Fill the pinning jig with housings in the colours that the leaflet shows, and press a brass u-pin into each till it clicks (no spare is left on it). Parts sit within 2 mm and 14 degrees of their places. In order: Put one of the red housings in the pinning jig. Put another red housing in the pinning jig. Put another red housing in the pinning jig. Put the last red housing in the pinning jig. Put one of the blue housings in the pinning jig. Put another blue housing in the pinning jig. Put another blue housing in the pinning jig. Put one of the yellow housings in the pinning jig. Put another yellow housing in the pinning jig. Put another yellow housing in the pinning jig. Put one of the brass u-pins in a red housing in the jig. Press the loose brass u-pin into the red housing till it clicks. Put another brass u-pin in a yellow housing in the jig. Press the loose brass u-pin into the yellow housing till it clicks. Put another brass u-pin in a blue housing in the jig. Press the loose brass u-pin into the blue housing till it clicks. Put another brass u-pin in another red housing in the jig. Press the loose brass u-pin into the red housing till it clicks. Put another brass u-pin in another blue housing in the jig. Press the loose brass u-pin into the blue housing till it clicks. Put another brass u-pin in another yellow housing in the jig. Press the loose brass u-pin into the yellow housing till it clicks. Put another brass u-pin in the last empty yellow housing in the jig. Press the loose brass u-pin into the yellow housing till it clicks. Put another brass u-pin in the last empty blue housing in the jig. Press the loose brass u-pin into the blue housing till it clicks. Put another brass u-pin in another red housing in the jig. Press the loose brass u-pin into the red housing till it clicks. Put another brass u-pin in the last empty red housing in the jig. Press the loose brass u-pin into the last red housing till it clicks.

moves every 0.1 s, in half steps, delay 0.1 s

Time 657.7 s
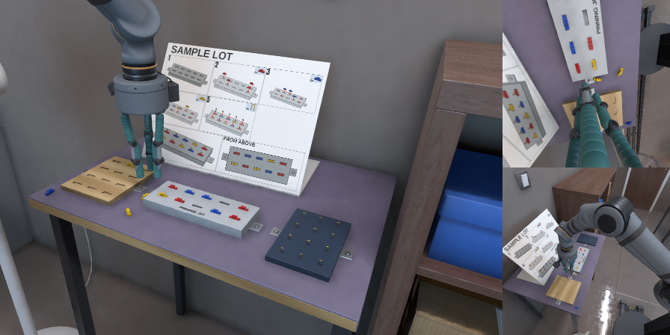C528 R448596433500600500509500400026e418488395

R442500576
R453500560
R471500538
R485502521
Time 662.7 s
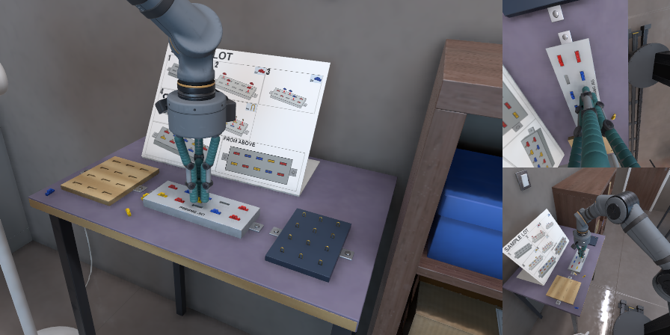C528 R479597408500600500509500400008e439490380

hold
hold
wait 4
R500506500
R500510500
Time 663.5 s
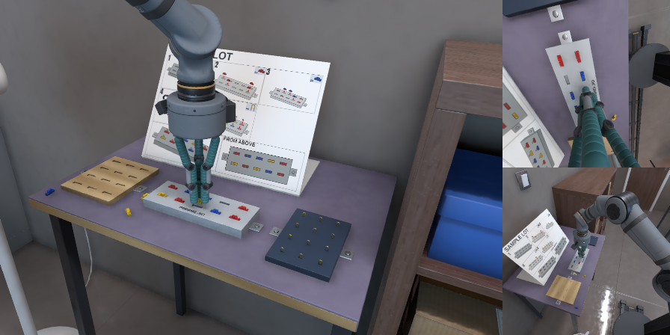C528 R479598408500600500509500400008e439491380

R499510502
R499508502
R500506500
R500506500
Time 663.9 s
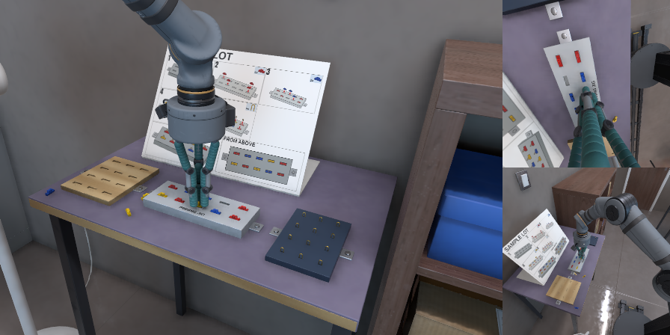C528 R479600408500600500509500400008e439492380

R500506500
R500506500
hold
hold
